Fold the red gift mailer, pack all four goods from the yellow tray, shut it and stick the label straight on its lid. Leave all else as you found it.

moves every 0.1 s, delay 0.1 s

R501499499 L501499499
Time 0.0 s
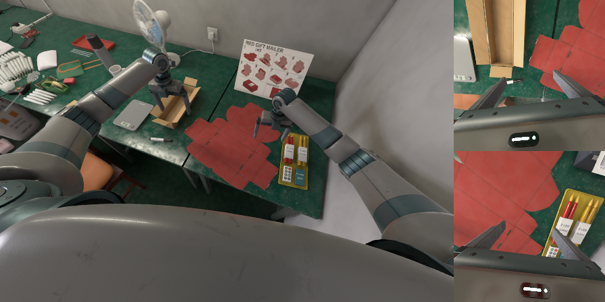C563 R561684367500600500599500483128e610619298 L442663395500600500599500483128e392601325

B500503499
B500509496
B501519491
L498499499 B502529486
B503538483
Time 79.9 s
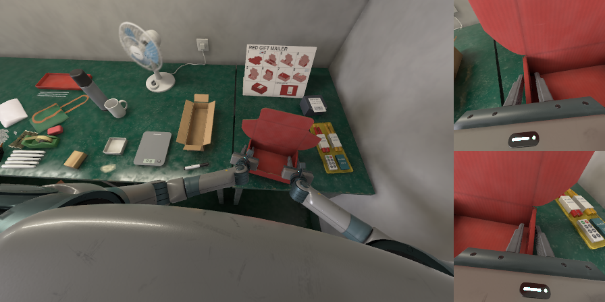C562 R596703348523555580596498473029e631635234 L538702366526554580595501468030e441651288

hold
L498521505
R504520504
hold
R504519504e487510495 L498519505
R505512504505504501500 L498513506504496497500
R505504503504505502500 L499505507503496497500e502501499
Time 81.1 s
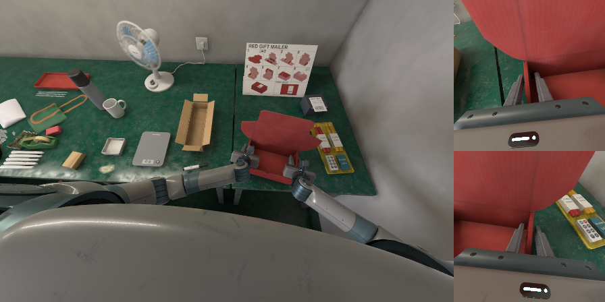C562 R596699345524559577595500470029e631633231 L537699364525559577595500469030e439649288

R490463465478500507500e528473514 L487463466479500507500e498492516
R492464466476499507500e528471519 L485464468477501508500e501491521
R496466467476499507500e527471520 L484465472476502508500
R504470471478499506500e526470517 L481467476478505509500
R511475473480499506500 L480470479481509510500
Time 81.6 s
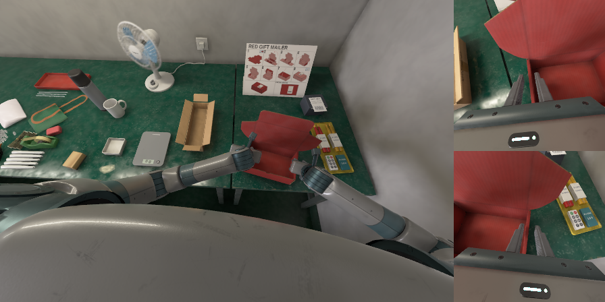C562 R594685334518580557595501469029e642624236 L532685353518580557595500470030e438647294

R518482477484499505500 L478474481485514512500
R523488479487500504500 L477478484488518513500
R526493481489500503500 L477480486490520513500
R528495483490500503500 L476482487490521512500
R528496484490499503500 L476482488491521512500
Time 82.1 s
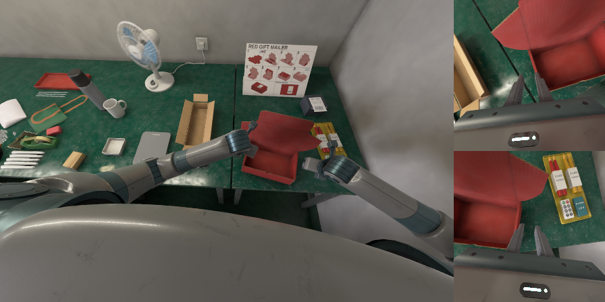C562 R602679325513590541595500470029e651612238 L524675347514591539587508451030e436642304

R530496486490498503528 L477483488491521512500
R534497490489494502500 L480485489492519511500
R541500496488489502500 L484488491494515508500
R550502504486482502500 L490493493496510505500
R557504513484477502500 L494496496498505503500
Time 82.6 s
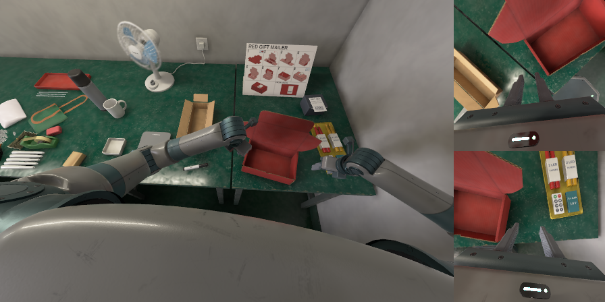C562 R616679321507596528597499477057e659600235 L516669343509596526570513430030e432635312

R557504524485476502500
R551503535488479502500
R541501548492485501500
R532500559
R525499567
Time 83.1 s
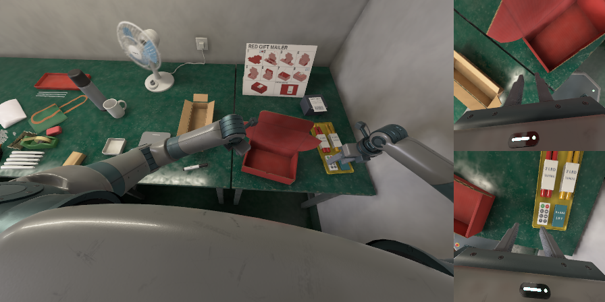C562 R636680333499599512600501504057e661594244 L515669342508597525568513428030e432634314

R522499570
R519500572
R515502572
R508506570
R501511567
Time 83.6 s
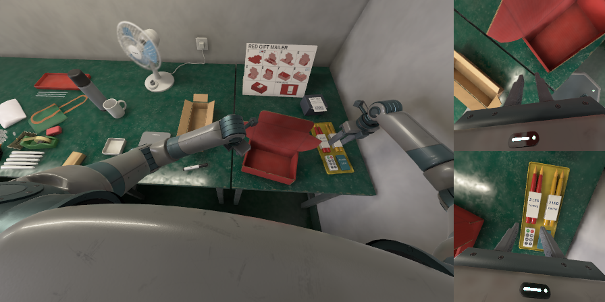C562 R645681361498599510600502506057e651600267 L515669342508597525568513428030e432634313

R497520556
R495526543
R495522526
L499499499
hold
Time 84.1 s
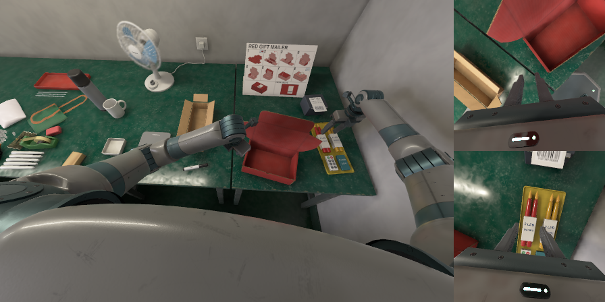C563 R644689379498599510600501506057e636602289 L516669342508597525568513428030e432634313

hold
hold
hold
hold
hold
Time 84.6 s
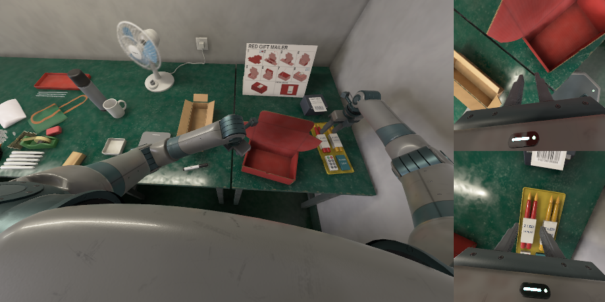C562 R644690380499599511600500506057e635603290 L515669342508597525568513428030e432634313

L498499499
L497498498
hold
hold
R499498499
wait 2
R499513500
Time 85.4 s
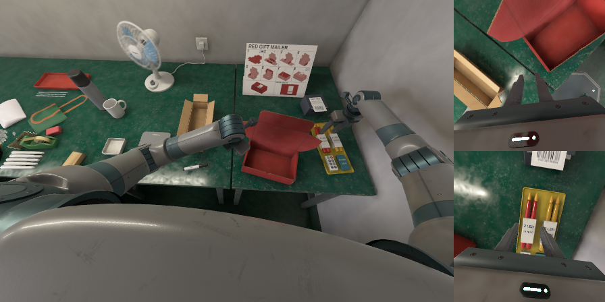C562 R644690380499599511600500506057e635603290 L515669342508597525568513428030e432634313

R499527501501499500500
R498535501
R498533501
R499529501
R499524500
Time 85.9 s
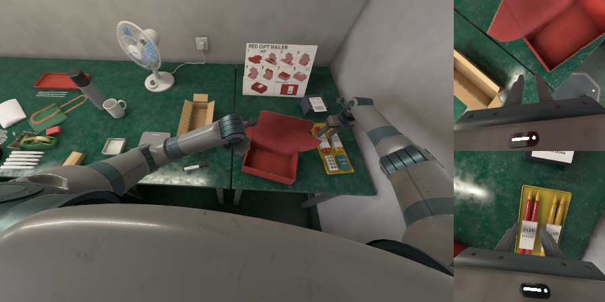C562 R644700381499599511600501507057e630606293 L515669342508597525568513428030e432634313

R499516499
R499508499500500499460
R499501499500500500460
R498498499500500500460
R499497499500500500490
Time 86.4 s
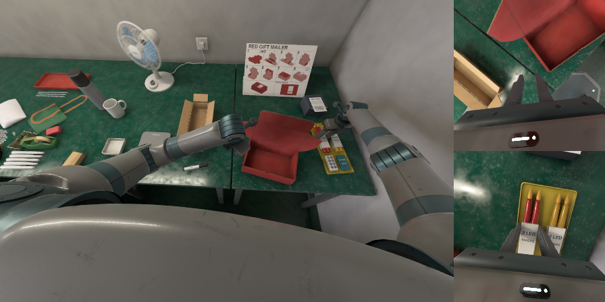C562 R644705381499599511600500507044e625607296 L515669342508597525568513428030e432634313

R499497499500500500490
R499497499500500500490
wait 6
R498498498
hold
hold
R499497498
hold
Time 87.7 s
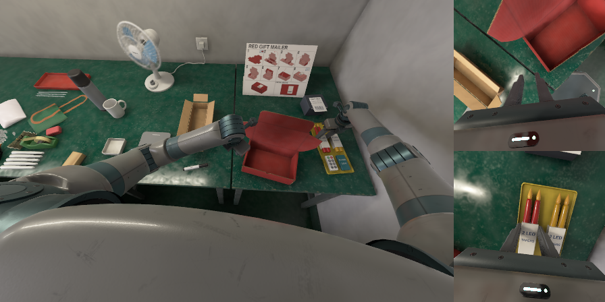C562 R644705381499599511600501507044e625607296 L515669342508597525568513428030e432634313

hold
hold
R499481498e511493495
R499464496e523489487
R500451488e536486475
R501449476500500500500
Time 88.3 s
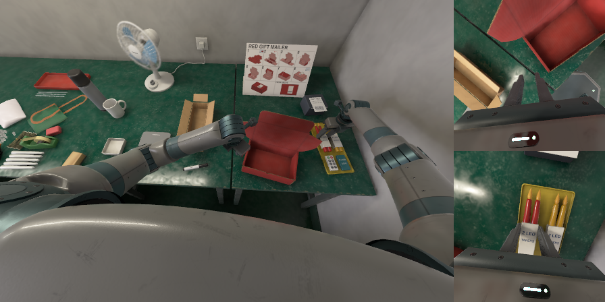C563 R644701381499599511600500507044e629606294 L515669342508597525568513428030e432634313

R503452462
R503457450
R499465441
R494474435
R487483431
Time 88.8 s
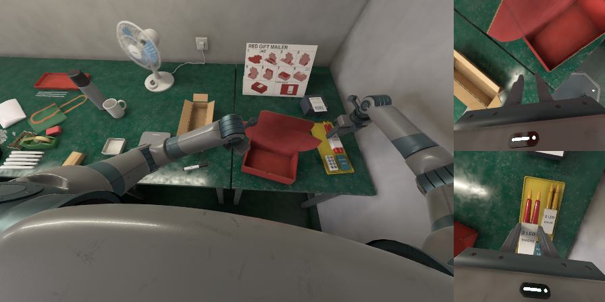C562 R645684368500599512600499507044e646601275 L515668342508597525568513428030e431634313

R482491429
R479496428
R477498428499499501500
R473498433499496501500
R468498438499492501500
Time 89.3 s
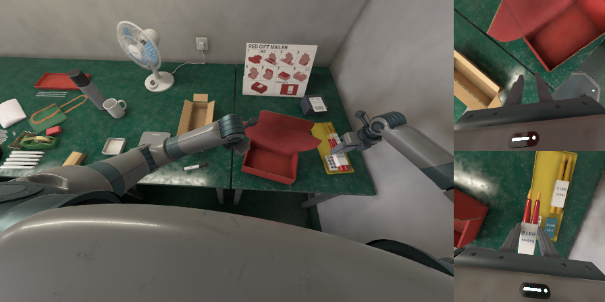C562 R639680341500599512600499507044e658596252 L515668342508597525568513428030e431634313

R459498450499484501500e510486475
R451497462499476501500
R445497472500469501500
R441497478500465500500
R439497485501465499500
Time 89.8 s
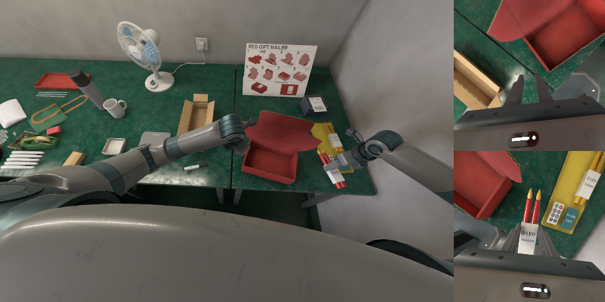C562 R624679323497599511596500529044e662592241 L515669342508597525568513428030e431634314

R437498493502466498500
R435499504504468497500
R434501516506471495500
R433502524508473494500
R432502530509474494500
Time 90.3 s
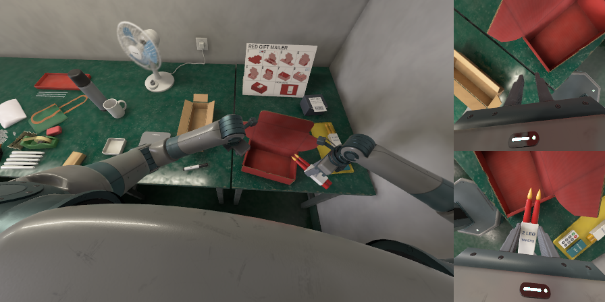C562 R600679321495599513573495568044e657600249 L515669342508597525568513428030e431634314

R432502532510474493500
R432502533511475493500
R431503532511475493500
R434502531510476494500
R452501522507482495500
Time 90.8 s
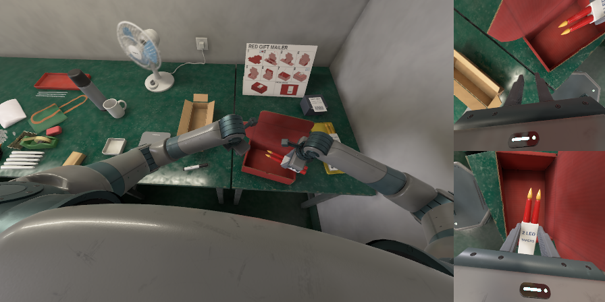C562 R574681334497597524544480587044e643614266 L515669342508597525568513428030e432634313

R472499512
R488499504502496499500
hold
hold
hold
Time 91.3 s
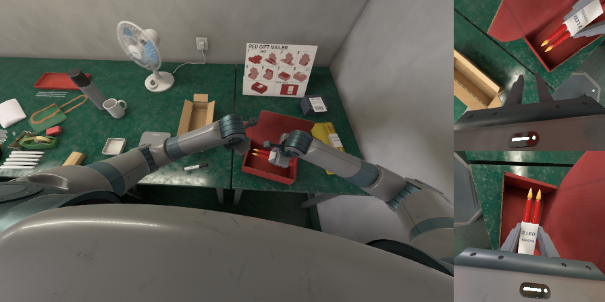C562 R562681339497596529529473592044e635618274 L515669342508597525568513428030e432634313

hold
hold
R500500500
hold
R501500500
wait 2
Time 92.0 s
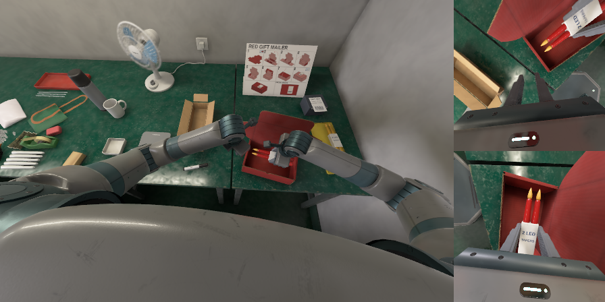C562 R562682340497596529529473592044e635618274 L515669342508597525568513428030e432634313

R499499499
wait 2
R501513504
R503527508
R504539512
R504543513
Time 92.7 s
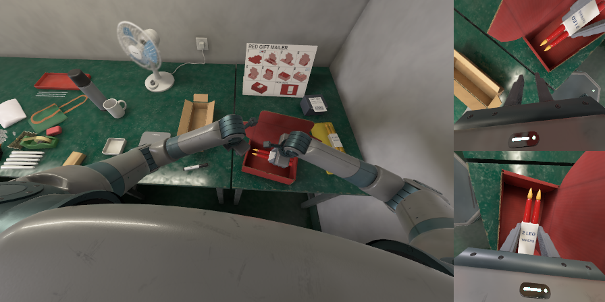C562 R562685341497596529529473592044e634619273 L515669342508597525568513428030e432634313

R504540512
R503535510
R502527508
R502522505
R501514502
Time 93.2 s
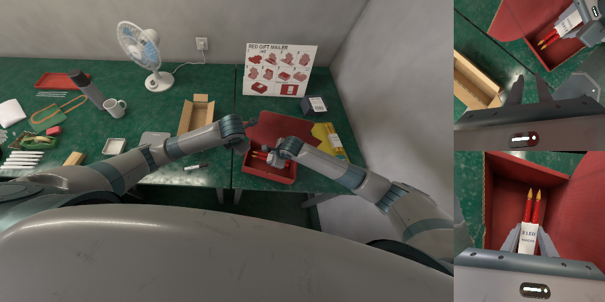C562 R564700346497596529529473592044e630623272 L515669342508597525568513428030e432634313

R500507501501500500510
R499502500501500500508
hold
hold
hold
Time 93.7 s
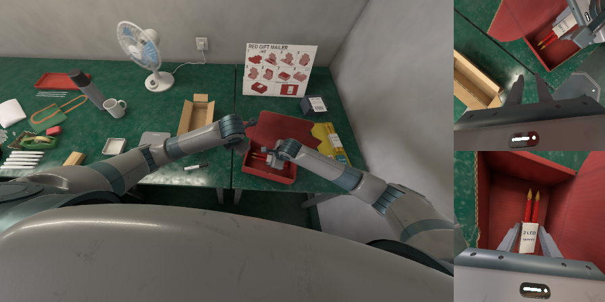C562 R564704346497595530529472592052e629624272 L515669342508597525568513428030e432634313

hold
R501479494e508491504
R503460489
R509444484
R515442479499501501500
R524448476499506503500
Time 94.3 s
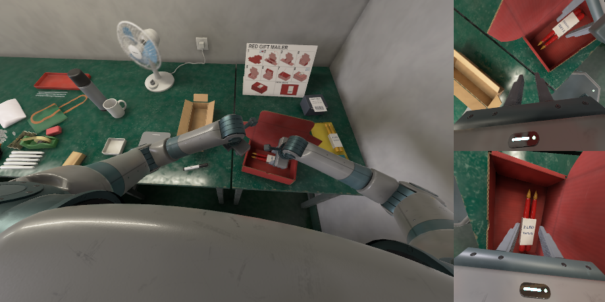C562 R566693343497595530529472591052e633620272 L515669342508597525568513428030e432634313

R532458474499512505500
R541472471498520509500
R547484469498527512500
R551491468497531514500
R552494467498533515500
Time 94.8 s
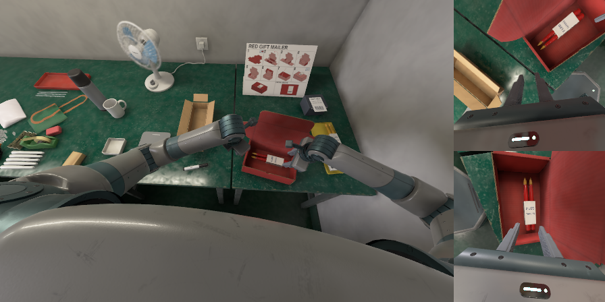C562 R580680333494595530551477583052e647611261 L515669342508597525568513428030e432634313

R552495468498534515500
R552495468498534515505
R554496472498533514500
R556497476499531512500
R561498485500528509500
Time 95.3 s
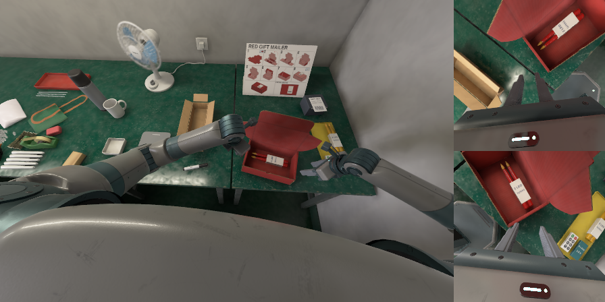C562 R601678321488594531586494551057e660598238 L515669342508597525568513428030e432634314

R564500494502524506500
R568502503503522504500
R570503508504520502500
R569503513504519501500
R565503517504517501500
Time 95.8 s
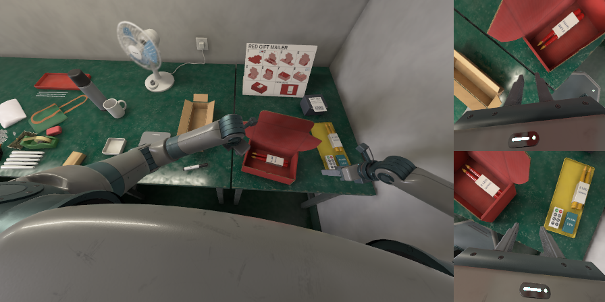C562 R627679320492593537598500521057e666583226 L515669342508597525568513428030e431634314

R556501529503513500500
R545501541502509500500
R534499554e491525532
R527499562
R523498567
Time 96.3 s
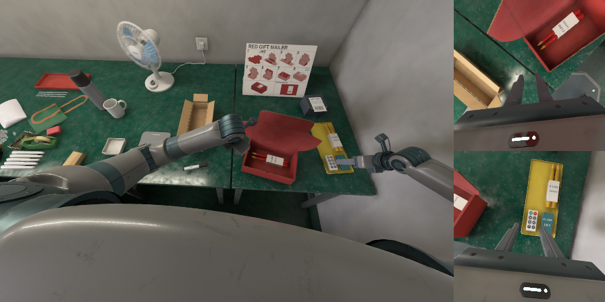C562 R646680335496591540600501507057e666584229 L515669343508597525568513428030e431634314

R520499568
R520500569
R520502568
R521506567
R521511563
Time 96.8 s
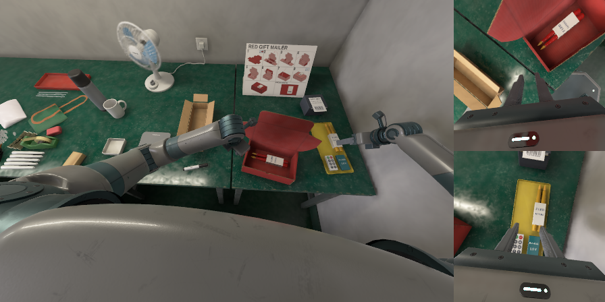C562 R656681361496591540600501506057e659596249 L515669342508597525568513428030e431634313

R518518553
R513523540
R508519524
R503512511
hold
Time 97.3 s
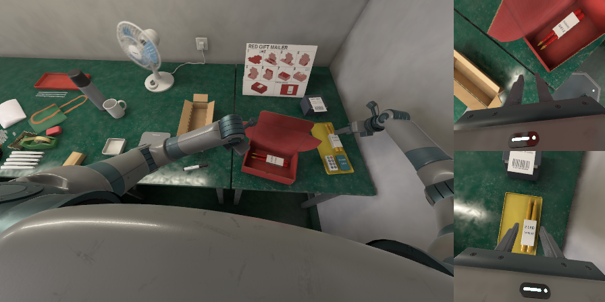C563 R662689379496591540600501507057e648603270 L515669342508597525568513428030e431634313

hold
hold
R499499500
hold
hold
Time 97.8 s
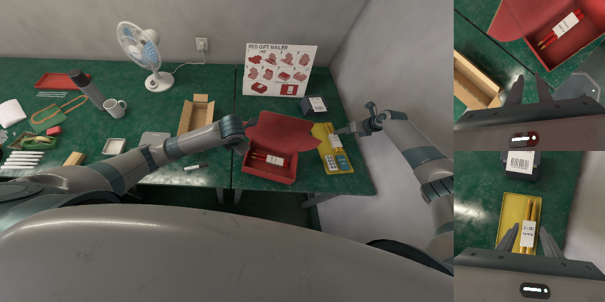C562 R662690379497591540600501506057e647604272 L515669342508597525568513428030e431634313

R499512502
R499526504
R498533506
R498532506
R498527505
